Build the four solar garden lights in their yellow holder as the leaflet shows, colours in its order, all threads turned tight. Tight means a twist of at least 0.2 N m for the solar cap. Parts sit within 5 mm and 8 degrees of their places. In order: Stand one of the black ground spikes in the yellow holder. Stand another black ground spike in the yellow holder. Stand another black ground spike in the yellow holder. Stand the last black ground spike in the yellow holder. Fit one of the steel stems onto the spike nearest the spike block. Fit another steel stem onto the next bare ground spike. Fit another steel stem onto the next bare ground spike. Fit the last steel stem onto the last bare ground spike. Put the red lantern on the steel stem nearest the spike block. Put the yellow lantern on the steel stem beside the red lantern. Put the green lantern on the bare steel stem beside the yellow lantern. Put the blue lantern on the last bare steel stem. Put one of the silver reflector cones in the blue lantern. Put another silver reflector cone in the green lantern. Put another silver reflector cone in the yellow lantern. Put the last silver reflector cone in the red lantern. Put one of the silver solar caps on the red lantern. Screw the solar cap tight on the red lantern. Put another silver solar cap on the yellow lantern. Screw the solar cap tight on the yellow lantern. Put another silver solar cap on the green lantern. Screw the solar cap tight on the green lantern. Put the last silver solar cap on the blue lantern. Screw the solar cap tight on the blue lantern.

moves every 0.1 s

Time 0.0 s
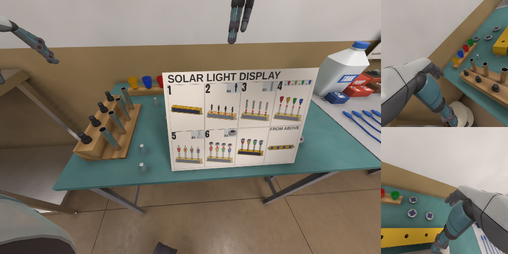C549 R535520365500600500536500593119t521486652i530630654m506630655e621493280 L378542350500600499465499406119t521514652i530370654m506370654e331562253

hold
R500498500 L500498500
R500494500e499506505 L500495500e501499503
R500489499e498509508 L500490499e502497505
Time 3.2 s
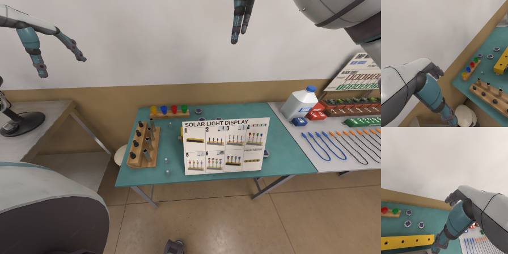C548 R543527387499600500536500593119t521486652i530630654m506630655e615529304 L386548372501600499466499406119t521514652i530370654m506370654e343577282

hold
R500495499 L500496499
hold
R499498498500499500500
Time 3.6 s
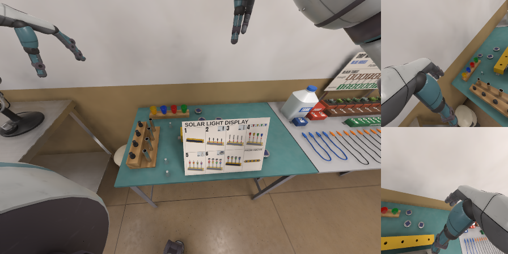C549 R543526387500600501536499593119t521486652i530630654m506630655e615530304 L386548371501600499465499406119t521514652i530370654m506370654e342577282

R488499494500490500500e505489495
R473499488500479500500e512477488
R465498483500473500500e510482490
R464499480500471501500e503498498
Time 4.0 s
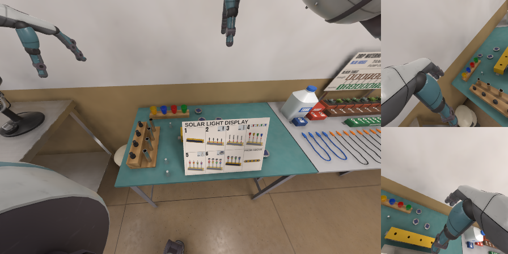C549 R532527382501600500506500600119t521486652i530630654m506630655e618524301 L386548372501600499465499406119t521514652i530370654m506370654e343577282

R464500481500471501500
R463499482500471501500
R463499483500471501500
R463500482499471501500
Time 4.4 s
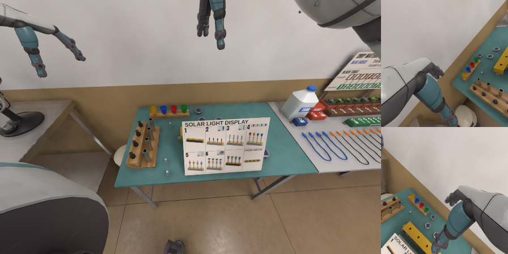C549 R517526374501600501464499593119t521486652i530630654m506630655e616528303 L386548371501600499465499406119t521514652i530370654m506370654e342577282

R463499482499471501500
R463499482500471501500
R463499482500471501500
R464499482499471501500
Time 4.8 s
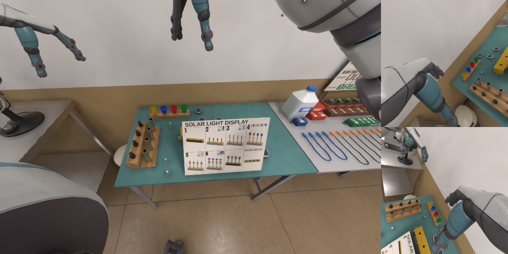C549 R501526366501600501428500570119t521486652i530630654m506630655e609532308 L386548371501600499465500406119t521514652i530370654m506370654e342577282

R463500482499470501500e476507513
R463500482499470501500
R463499482499471500500
R463501482499472500500
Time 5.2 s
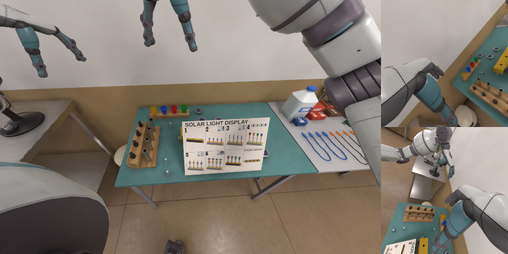C549 R486526359501600500405500532119t521486652i530630654m506630655e597535314 L386548372500600499465499406119t521514652i530370654m506370654e342577282

R463500482500471501500
R464500483500472501500
R476500489499481500500
R490499495
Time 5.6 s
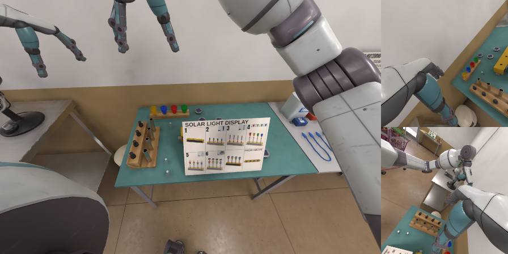C549 R474527353500600500400500500119t521486652i530630654m506630655e583538320 L387548372501600499465499406119t521514652i530370654m506370654e343577282

R500499499500499500500
hold
hold
B503500506
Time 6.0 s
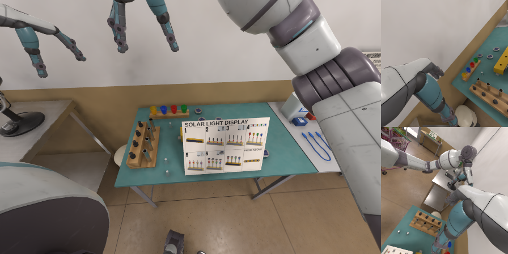C549 R474526353500600500400500500119t521486652i530630654m506630655e582538320 L386548372501600499465500406119t521514652i530370654m506370654e342577283

B508499520
B515498537
B521498551
B525498561
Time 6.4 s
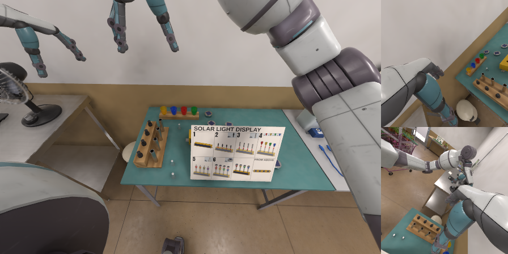C548 R474526353500600500400500500119t521486652i530630654m506630655e584538317 L386548372501600499465500406119t521514652i530370654m506370654e343577285

B527498567
B528498570
B528499568
B525499561
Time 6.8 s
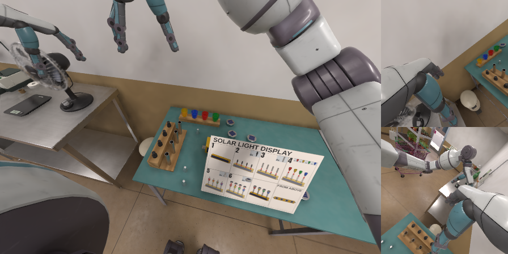C549 R474526353500600500400500500119t521486652i530630654m506630655e584538316 L386548372501600500465500406119t521514652i530370654m506370654e344577285

B521498550
B515498537
B508499521
hold
